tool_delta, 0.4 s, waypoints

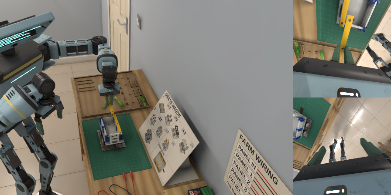R -371 890 999, 0 100 0, -42 0 -91, 110. L -162 1068 1393, 0 100 0, -96 0 -29, 13. Base. Camera 1220, 3 59 81, 100 -5 0

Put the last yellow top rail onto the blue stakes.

R500500500 L592539496500500500487
